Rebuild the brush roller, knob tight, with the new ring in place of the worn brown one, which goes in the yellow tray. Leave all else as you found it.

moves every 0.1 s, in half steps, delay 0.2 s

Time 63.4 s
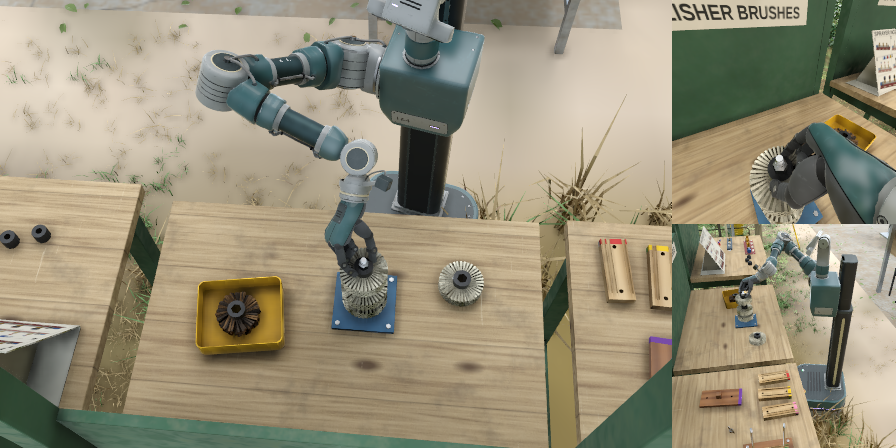C561 R500835412538580453422500438020t515523624i515570625m507545562r490542556l478542551e432782492

R503514501
hold
hold
Rt502516496i502485497r500501500
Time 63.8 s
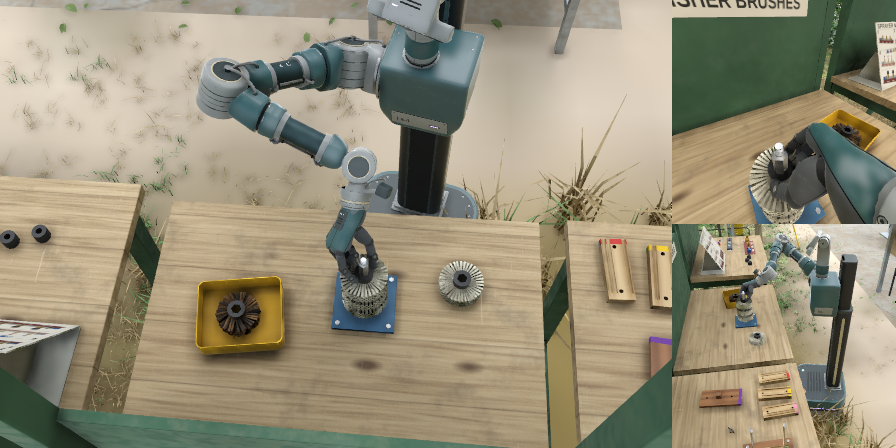C561 R500841412538580453422500438020t515523624i515570625m507545562r490542556l478542551e431785490

R503498501t501506499i501495499r500501500
Rt500499500i500501500r500499500
R503498501t500498500i500501500r500499500
Rt500498500i500501500
R503494501t500498500i500502500
R503470501500496500500t500494500i500506500m500499502r500500501l500499501
R504440500498492501500t500492500i500508500m500499506r500498503l501498503
R510410502498486501500i500506500m500500507r500499506l500498505
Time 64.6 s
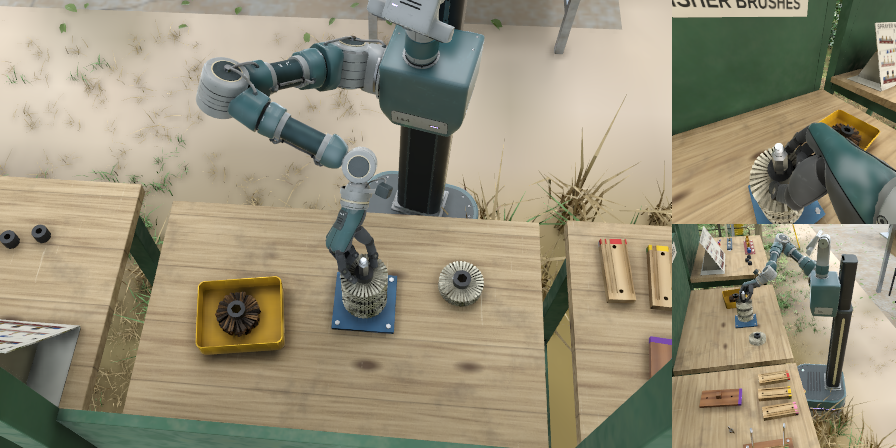C561 R500841412538580453422500438024t515520624i515573625m507545562r490542556l478542551e432785490

R521396503501480502500m500500506l500499503
R549406506501478502500m500500506r500500503l500500502e517460517
R579434509501476502500m500499505r500500502l501500502e533460491
R599484513501476502500r500500502e540474468
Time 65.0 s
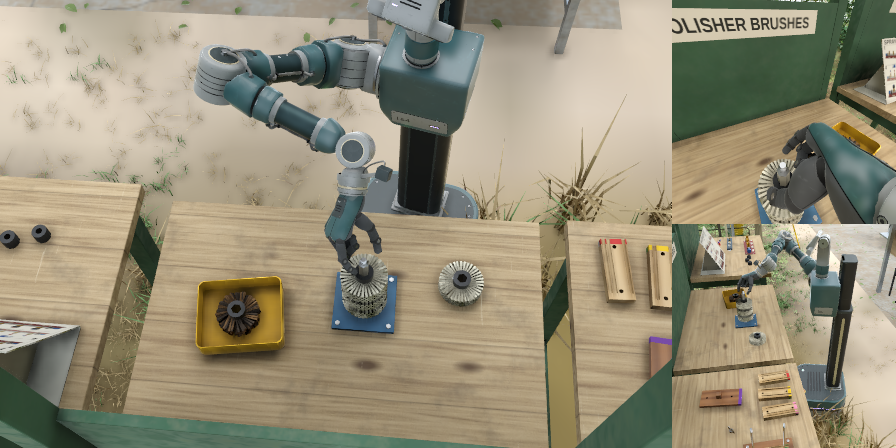C561 R501825412541580457428500431035t514512624i515581625m507544569r490541561l478539555e431780495

R603528513501476502500r500500502l500500502
R598564516501476502500r500500502l500500502
R591576515501476502500r500500502
R584586514501476502500l500500502
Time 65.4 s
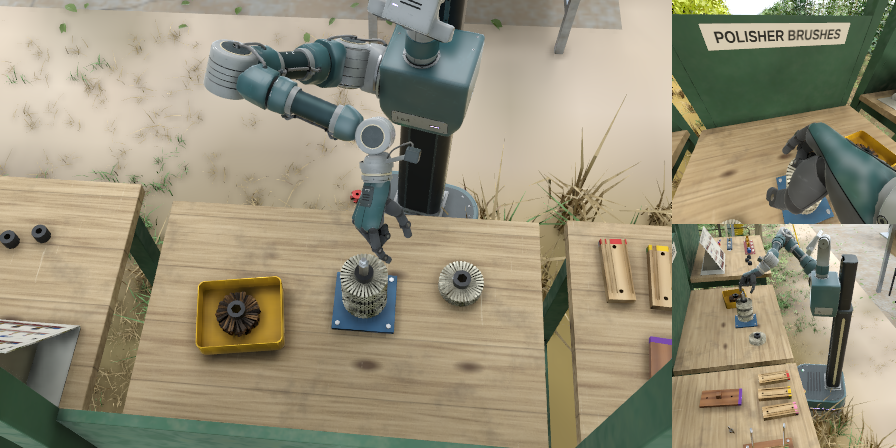C561 R517818415546581464439499421035t514512624i515581625m507543574r490541564l479539557e439774490

R581590513501476502500e539534438
R577594513503476501500e540540439
R572594513501478502500e540548439
R564596510501478502500e536558441
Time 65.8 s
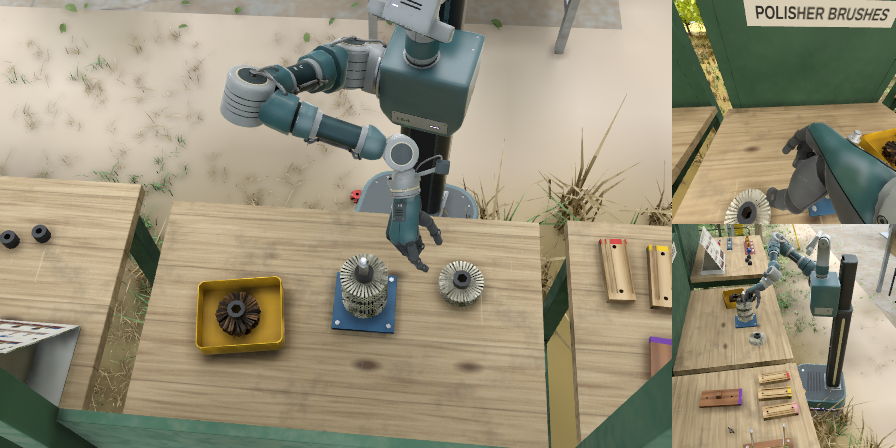C561 R537837418550582474455499411035t514512624i515581625m507543574r490541566l478539560e447779477

R557592509501478502500e534560449
R543576507501482502500e524552462
R527556505500488500500e515540475
R512530503500494500500e506522489
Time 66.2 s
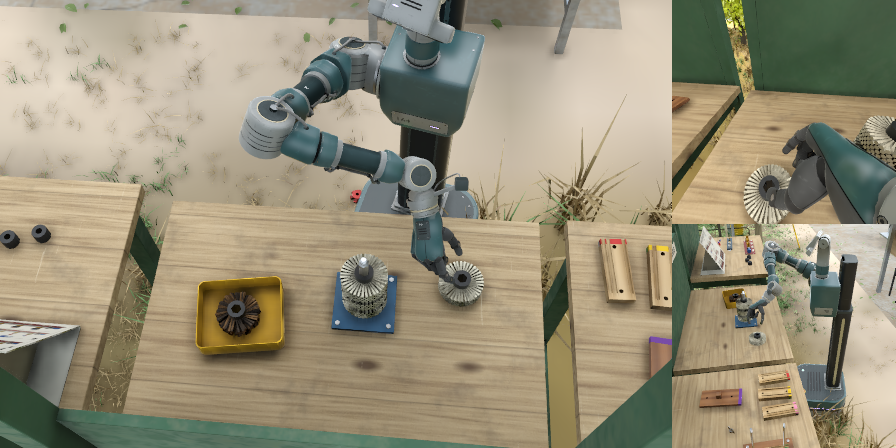C561 R550856420553583483470500405035t514512624i515581625m507543574r490541566l478539560e455790465

hold
hold
hold
hold
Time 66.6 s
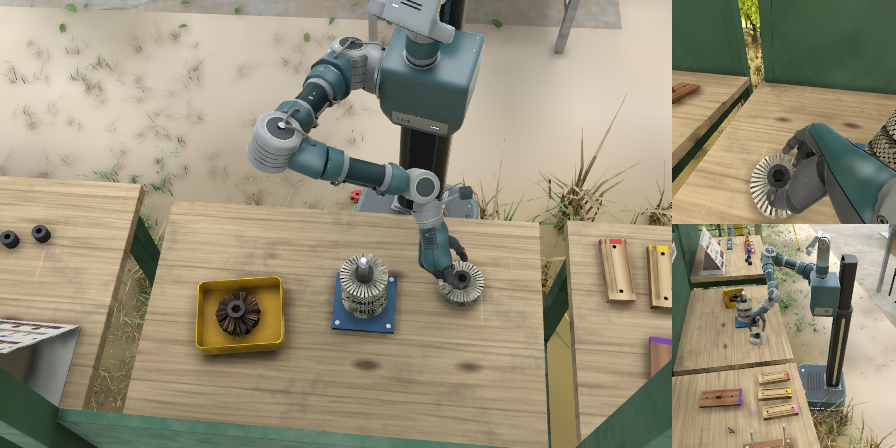C561 R553864420554583486475500403035t514512624i515581625m507543574r490541566l478539560e457795462

hold
hold
R503502501
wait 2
R500500500
hold
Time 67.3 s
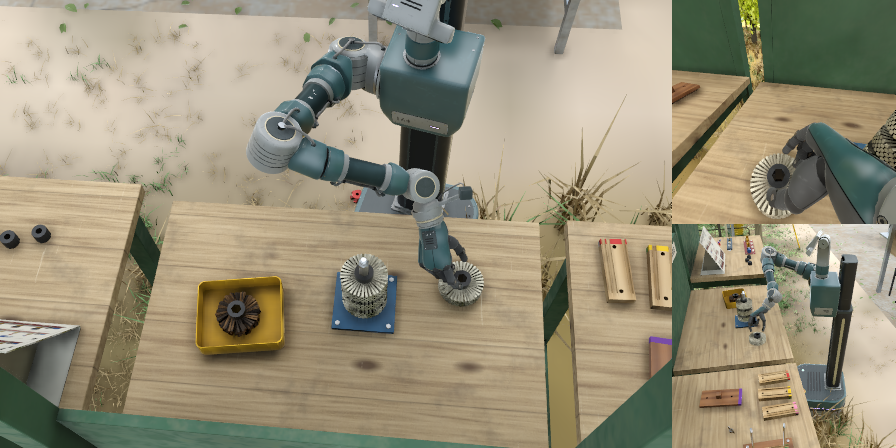C561 R553864420554583486475500403035t514512624i515581625m507543574r490541566l478539560e457795462

hold
R505516502
R506532504
R506540504
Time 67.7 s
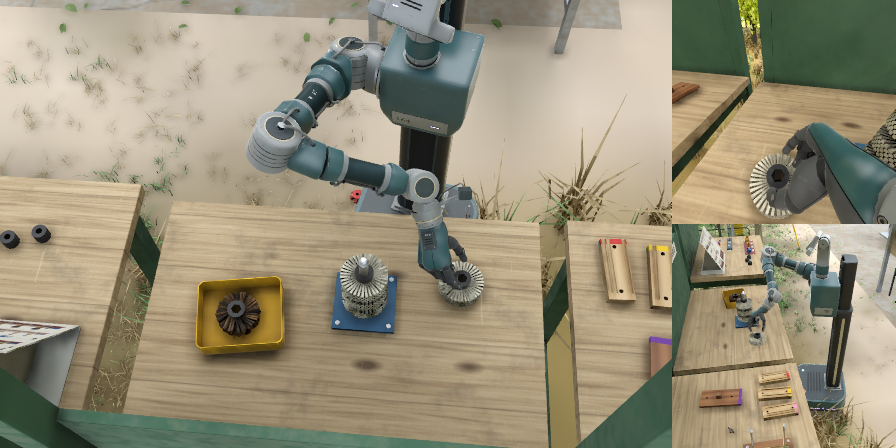C561 R553864420554583486475500403035t514512624i515581625m507543574r490541566l478539560e457795462

R504532503
R504520503
hold
hold
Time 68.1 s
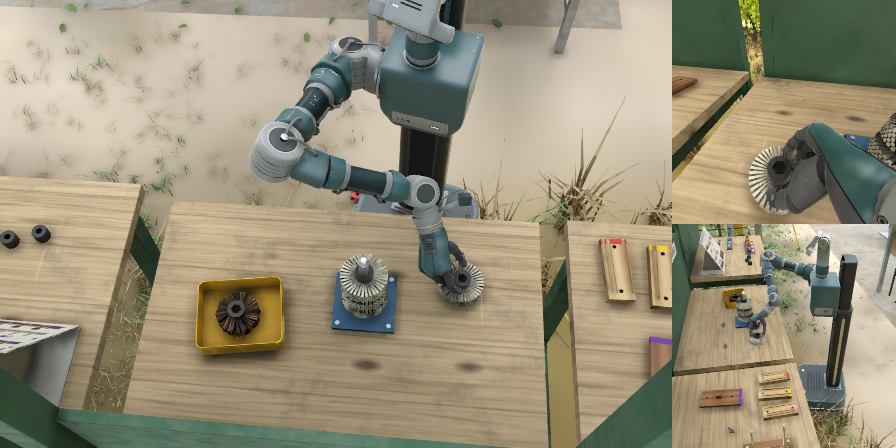C561 R554870421554583486475500403035t514512624i515581625m507543574r490541566l478539560e458801460

hold
Rt501506500i500494500
Rt501511500i500489500
Rt501512500i500488500
Rt500507500i500497500
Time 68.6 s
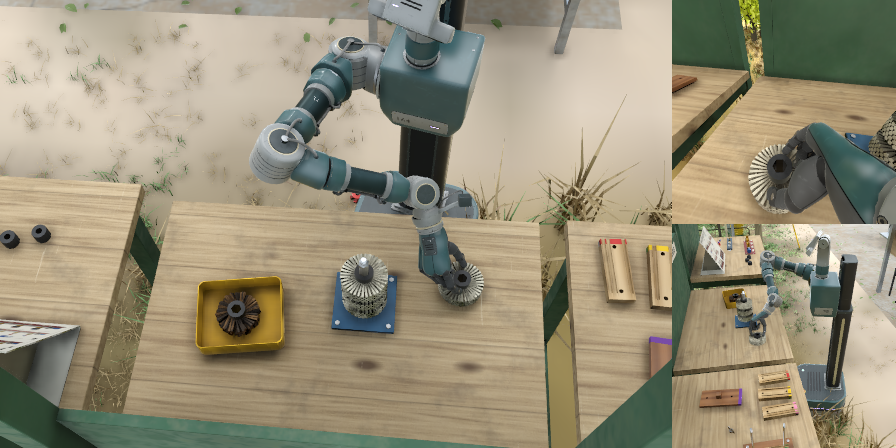C561 R554871421554583486475500403031t515514624i515578625m507543574r490541566l478539560e458802459

Rt500504499i501495499l501500499
Rt501512497i502487497m500500497r500500497l501500497
Rt501519495i502479494
Rm500500497
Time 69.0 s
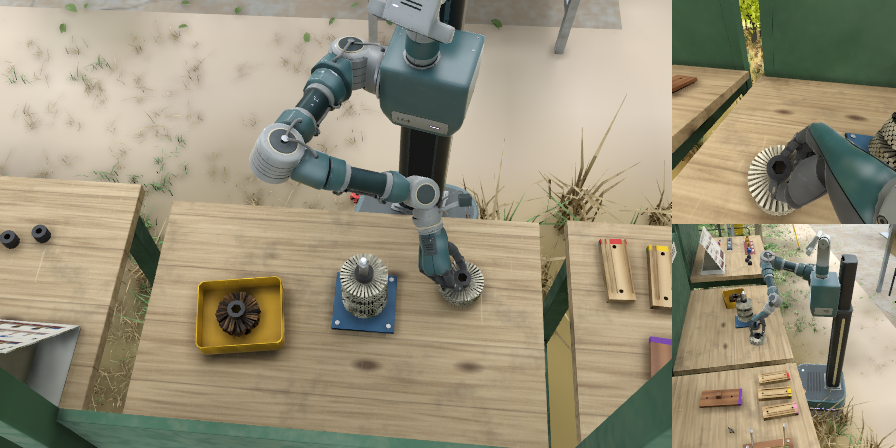C561 R554871421554583486475500403021t515521624i515572625m507543574r490541566l479539559e458801459

Rt501520495i502479494m500500497r500500497l501500498
Rm500500497l501500498
Rt502521495m500500497r500500497l500500498
Rm500500497r500500497l500500498
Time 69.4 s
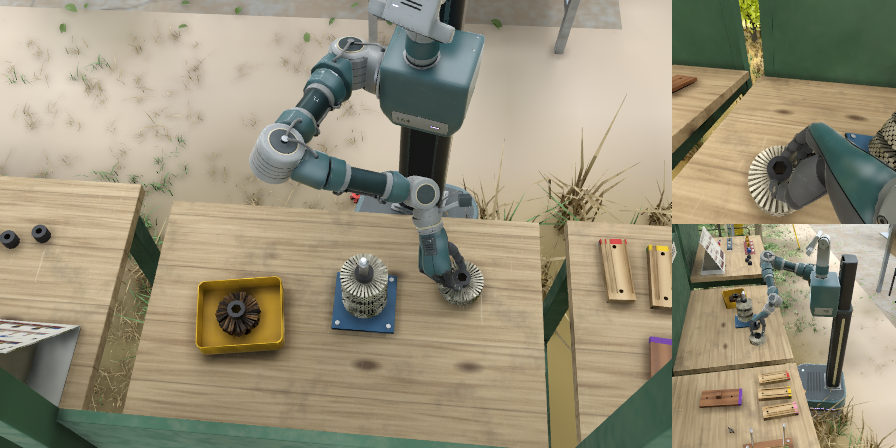C561 R554871421554583486475500403020t515522624i514570625m507544570r490540562l479539556e458802459

hold
R501484502500502500500m500500497r500501497l500501498
R498458501500504500500
R488428499500510500500
R475408498500516500500m500501498r499501499l500501498e487428533
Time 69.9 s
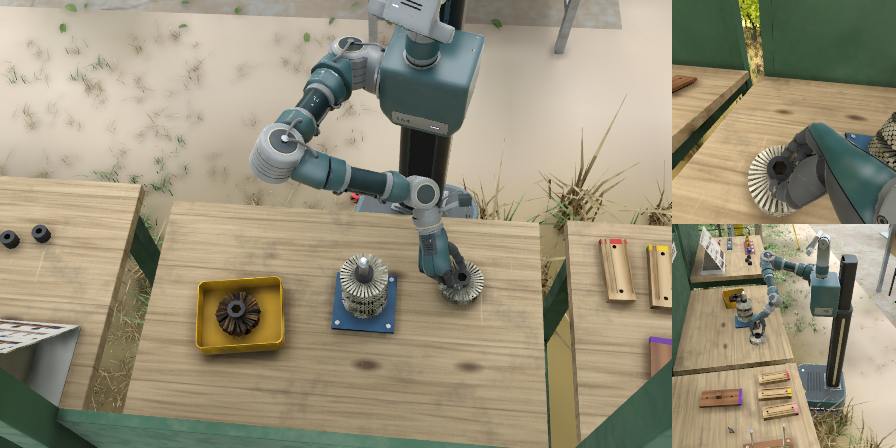C561 R554871421554583486475500403020t515522624i514570625m507544566r491540559l479540553e458801460

R461396496500520500500
R454394495500522500500
R448396493500524500500m500501499r500501499l500501499
R448398493500524500500
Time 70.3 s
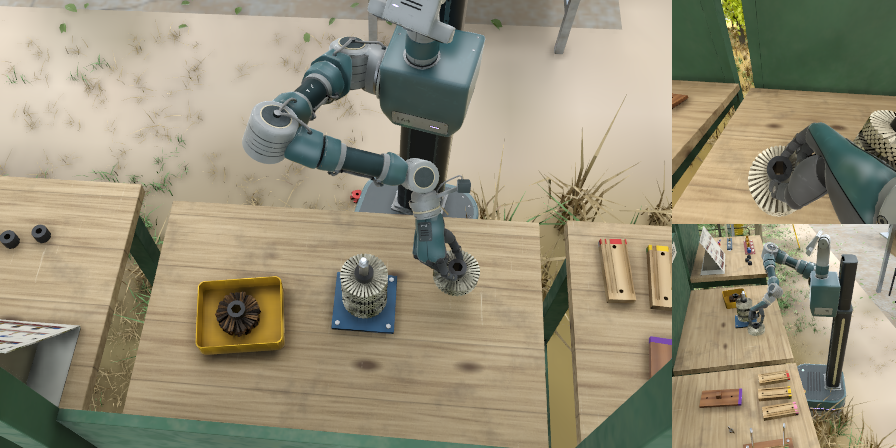C561 R549854420552583481465500406020t515522624i514570625m507544563r490542557l478541551e455788466

R446400492500522500500
R441402492501522502500e474454558
R438404491501522502500e476458558
R437406492498524501500e477466555
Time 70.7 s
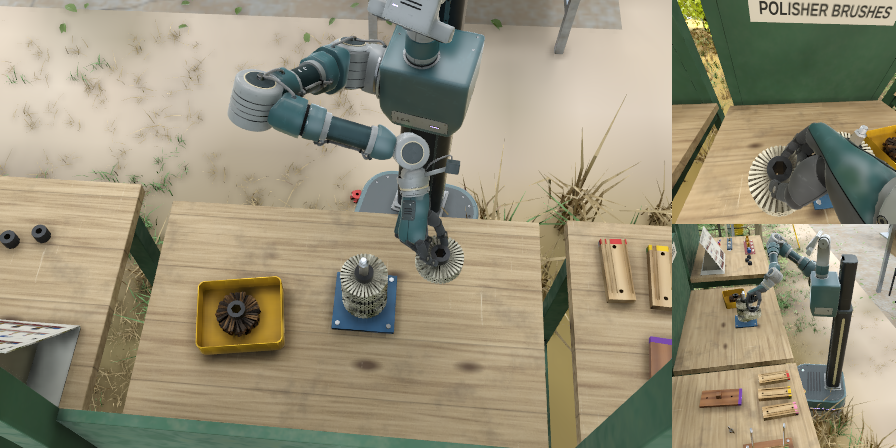C561 R539835419549583473452500412020t515522624i514570625m507545563r490542556l478542551e449777477

R434408491498524501500e477476550
R430412491500522500500e479480550
R422420490500522500500
R415430489500522500500
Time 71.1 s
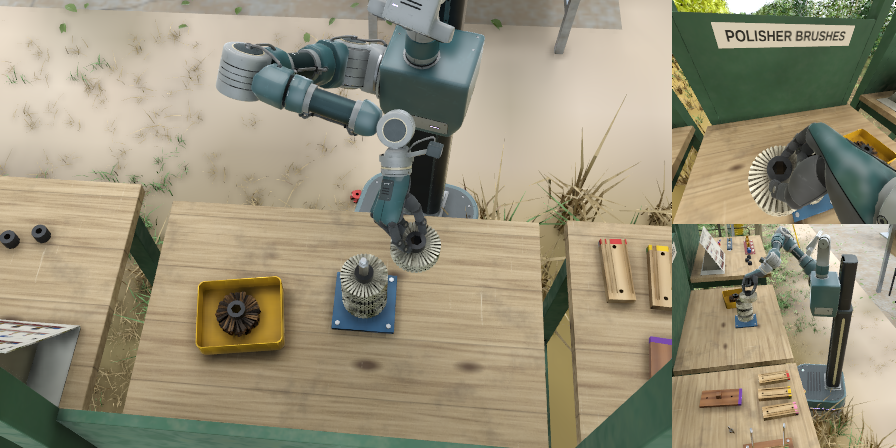C561 R524814416543583465437500423020t515522624i514570625m507545563r490543556l478542550e444769488

R418468490501524502500
R431522490501522502500
R455558494500520500500
R479562499500514500500
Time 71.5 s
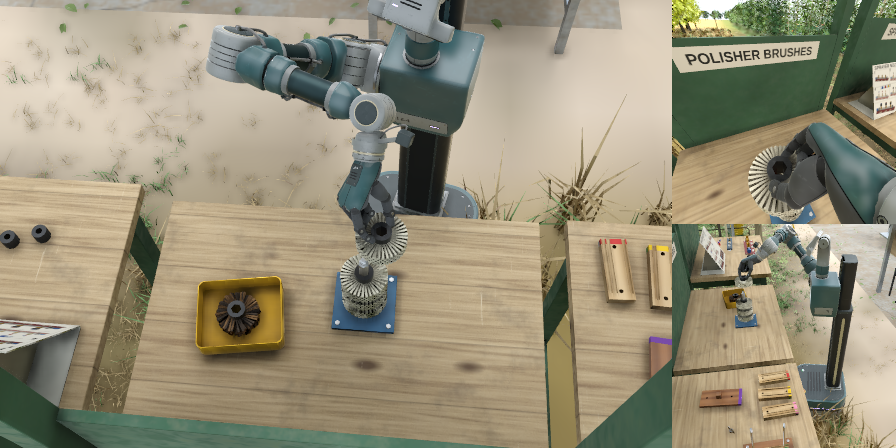C561 R506801414537583459425501433020t515522624i514570625m507545563r490543556l478542550e439768497

R496542502498508501500
R505518502499504503500
hold
hold
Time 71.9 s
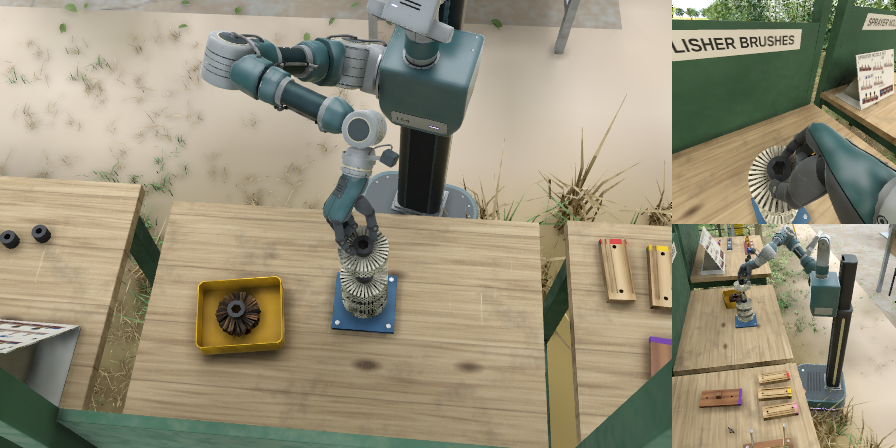C561 R500811412533583455419500441020t515522624i514570625m507545563r490543556l478542550e436772496

hold
R498500501500496500500
R497504499500494500500
R497516499t501521495
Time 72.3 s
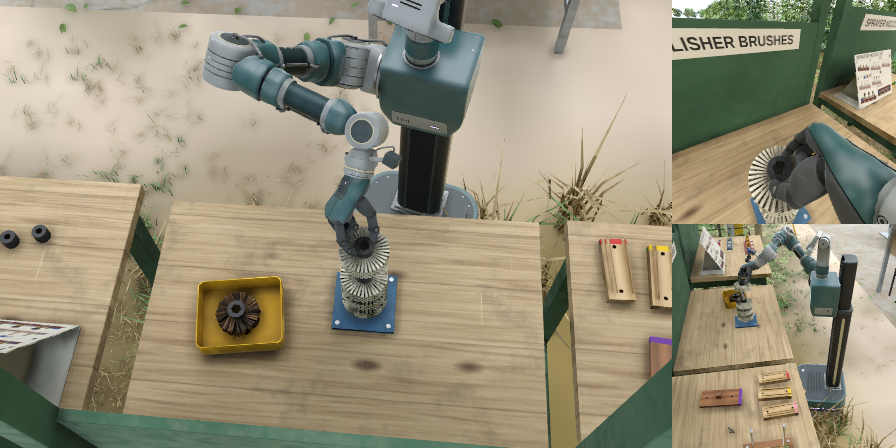C561 R500812412532583455418500442020t515522624i514570625m507545563r490543556l478542550e437771495

R502526499500498500500e495508498
R503530501e496508497
R504530503e496510495
R504534503e495512494
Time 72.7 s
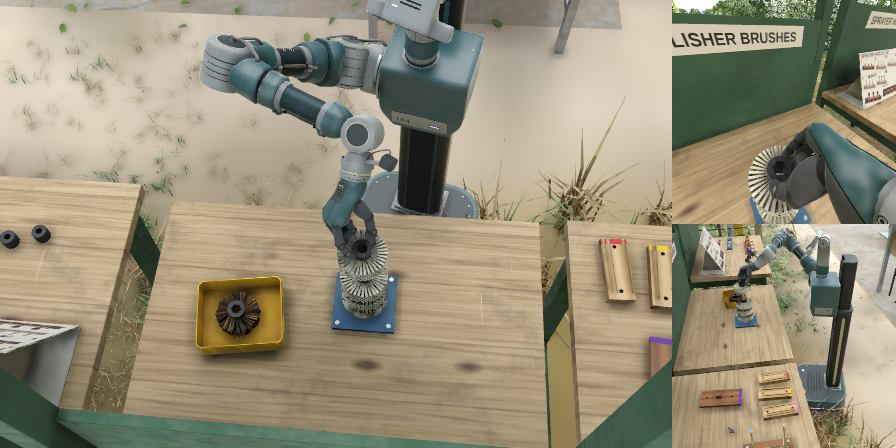C561 R499814412533583456420500440020t515522624i514570625m507545563r490543556l478542550e435773496

R503536501
R503538501
R503540501
R501536502
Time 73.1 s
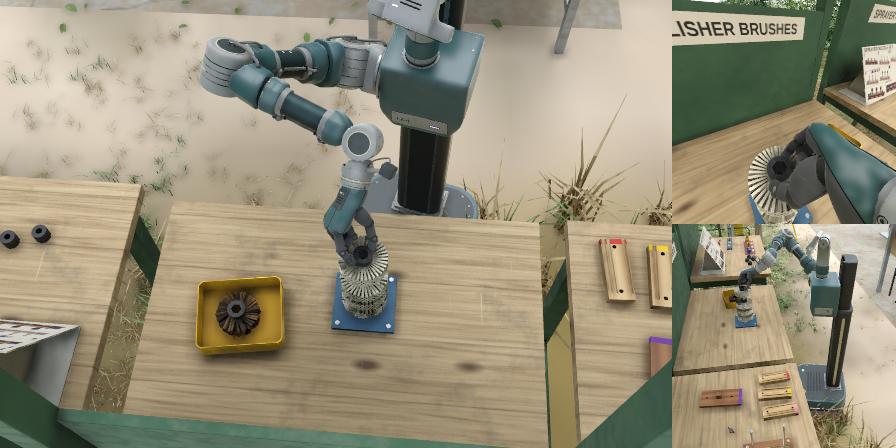C561 R499822412533583456420500440020t515522624i514570625m507545563r490543556l478542550e435775494

R503526501
R503512501
hold
hold
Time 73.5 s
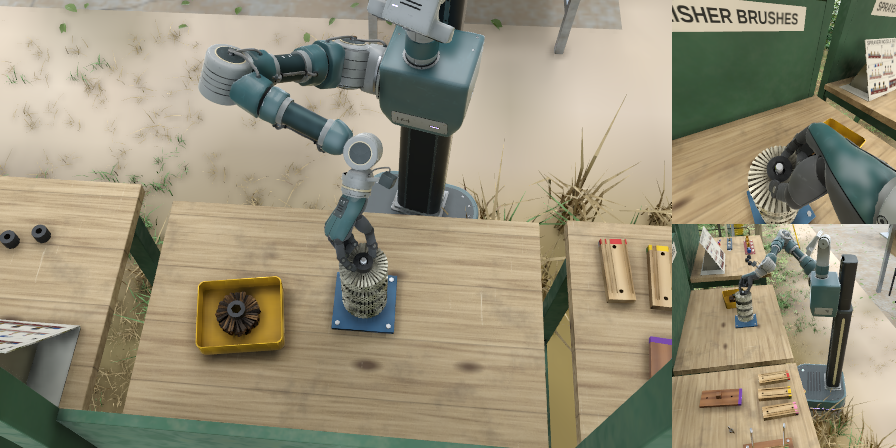C561 R499829412533583456420500440021t515522624i514569625m507545563r490543556l478542550e434778492

Rt500516496i503485496
Rt500506499i501495499
R503498501t500499500i500501500
Rt500499500
Rt500498500i500502500
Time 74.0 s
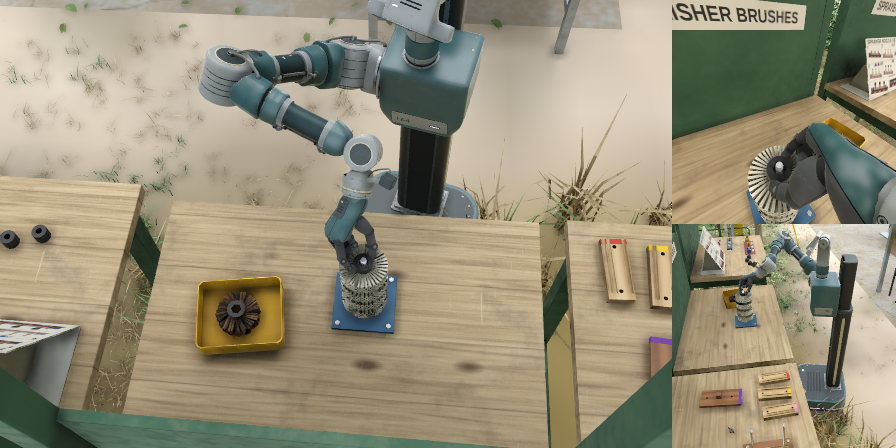C561 R499830412533583456420500440021t515521624i515570625m507545563r490543556l478542550e434778492

R501496502t500498500i500502500
R498474505502498499500t500495500i500506500m500499502r500499502l500499501
R489454510503498496500t500490500i500511500m500499505r500497503l501497503
R459452526505498491500t500492500m500499506r500498506l500499504
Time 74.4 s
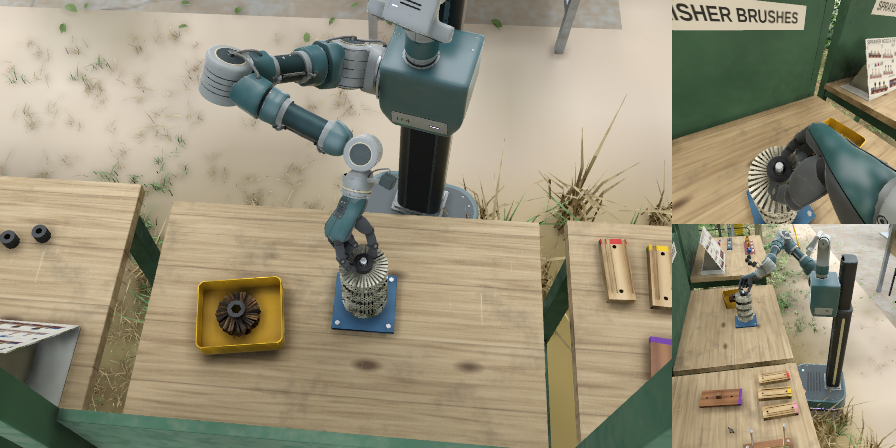C561 R499829412533583456420500440025t515519624i515572625m507545563r490543556l478542550e434778492

R428468545509496487500m500500506r500499504l501498504
R407484557513494485500m500500506r500500503l500499505e430544606
R404496560513494485500m499499505r500500502e438552608
R406506559513494485500r500500502l500500503e448560606
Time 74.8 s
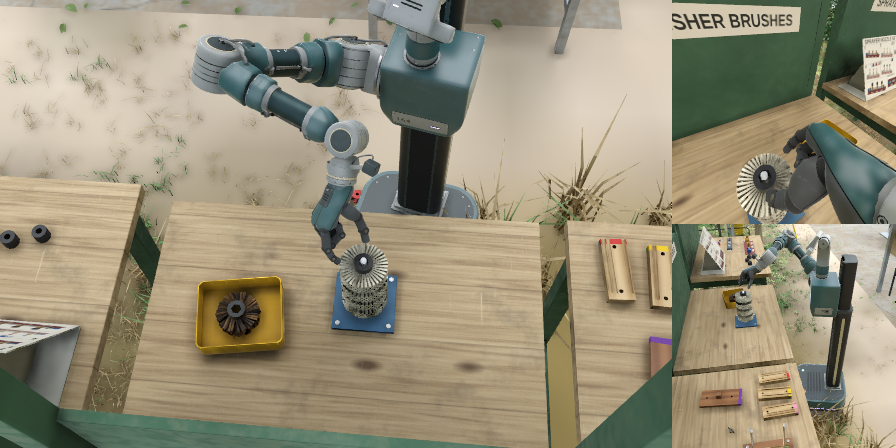C561 R491821417539583460421507438038t515510624i515583625m507544569r490540561l478540554e427780503

R406514559513494485500m500500502r500500502l501500502
R405516557513496485500r500500502
R405518557513496485500r500500502
R406522559513494485500r500500502
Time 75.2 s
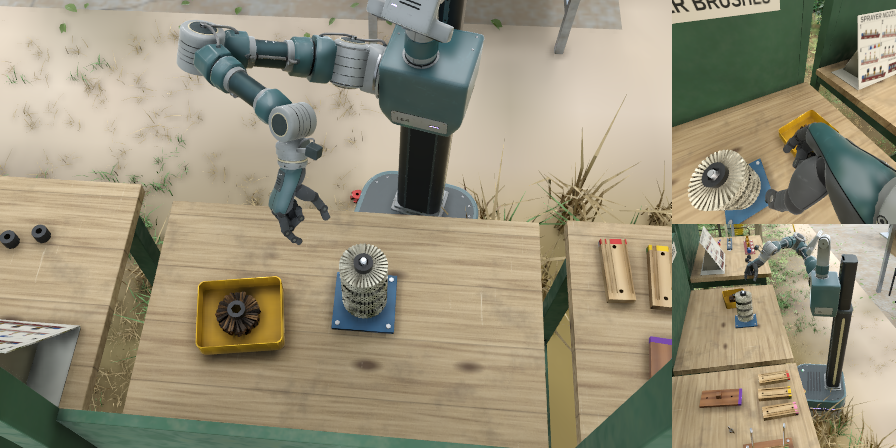C561 R472822429550581469426521436039t515509624i515583625m506543574r490540564l478539558e416792525

R406524559511494486500
R408528558511494486500
R408530558513494485500
R408532558514494487500
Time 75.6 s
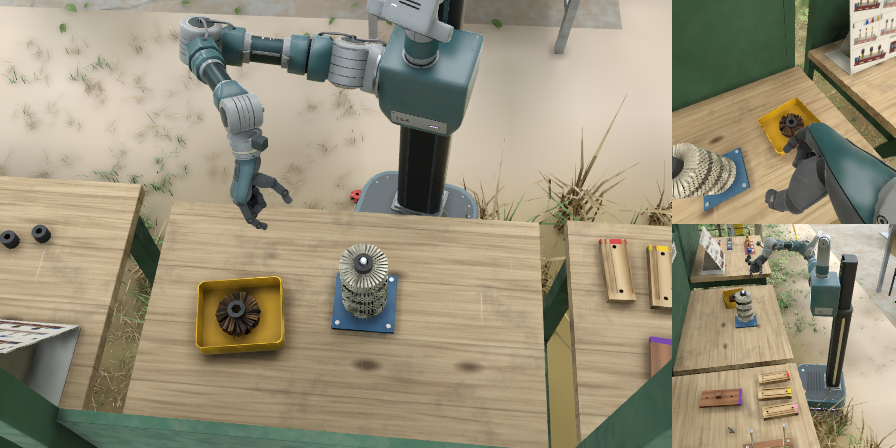C561 R452826441560577478432535436039t515509624i515583625m507544574r490540566l479539559e412806542

R409534556514496487500
R412538557513496485500
R414542556513494485500
R419548553513494485500
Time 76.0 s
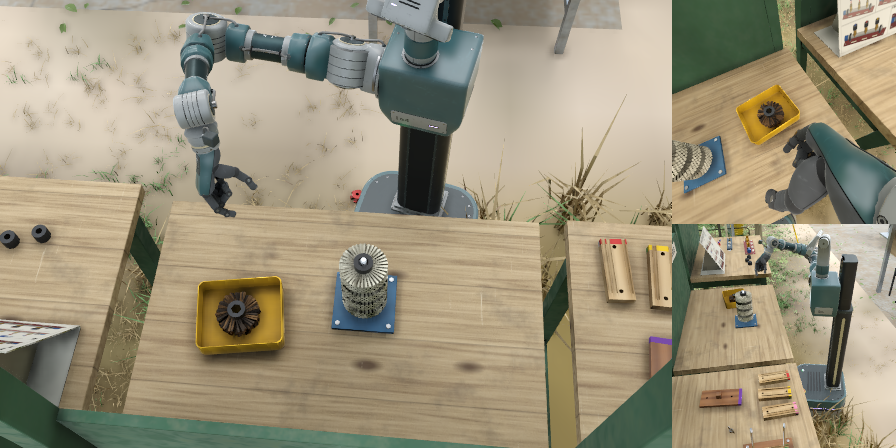C561 R433832453568572488438547437039t515509624i515583625m507544574r490540566l479539559e413815553

R427552547512494488500
R449550533509496491500
R472542520506498495500
R491524509
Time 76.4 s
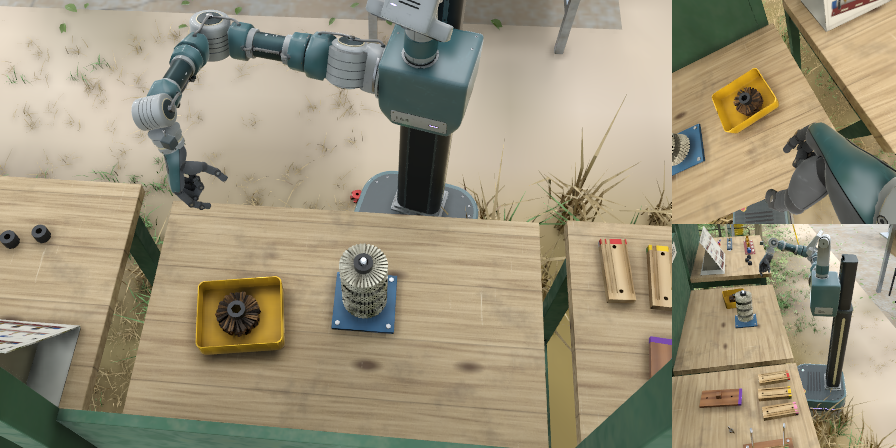C561 R416842464576565496447559439039t515509624i515583625m507544574r490540566l479539559e414819558

R500508504502500499500
R503500501
hold
hold
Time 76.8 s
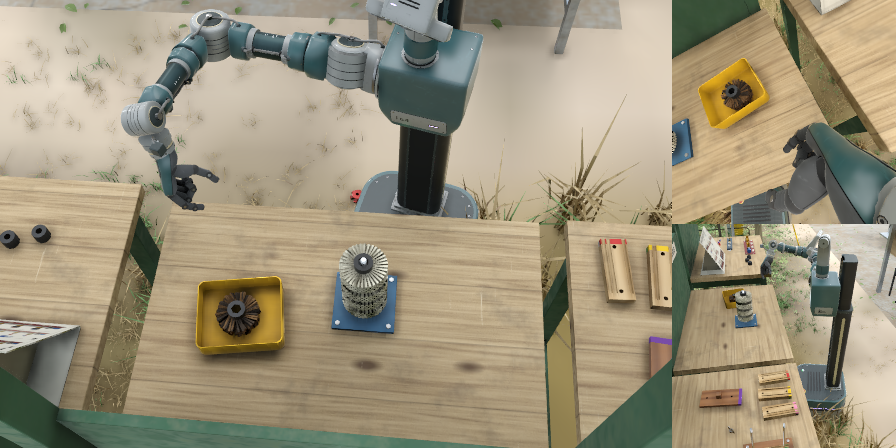C561 R412847466578562499450563441039t515509624i515583625m507544574r490540566l479539559e414820559

B497502496
B491507485
B483515468
B474523452
B467530439
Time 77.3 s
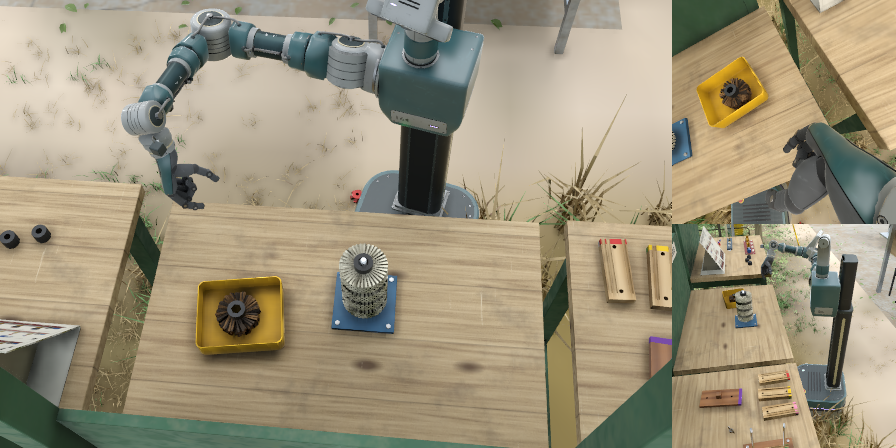C561 R412848468578562498449563441039t515509624i515583625m507544574r490540566l479539559e416820561

B463534430
B462537426
B463536427
B465533434
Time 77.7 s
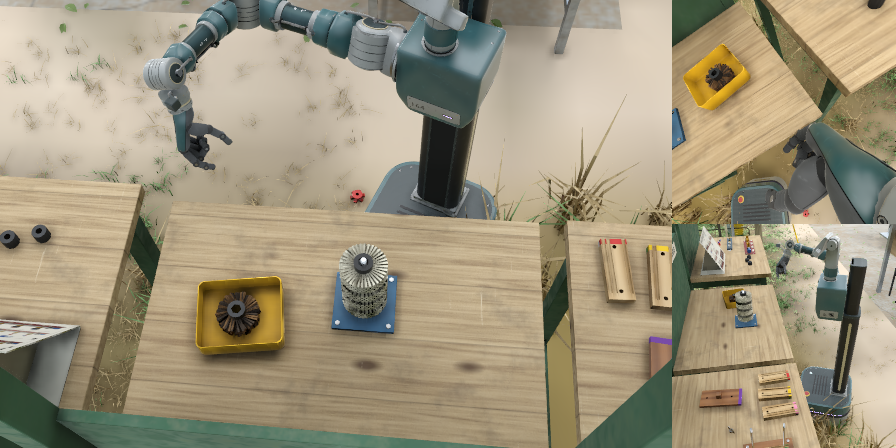C561 R419847498577562486440562450039t515509624i515583625m507544574r490540566l479539559e437820589

B470527443
B477521456
B486513472
B495505489
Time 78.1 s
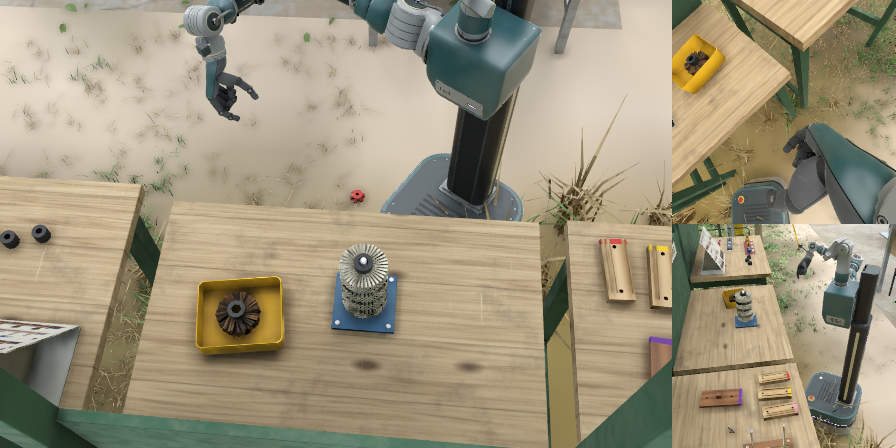C561 R432847530573562471431562463039t515509624i515583625m507544574r490540566l479539559e467819615

hold
hold
hold
hold
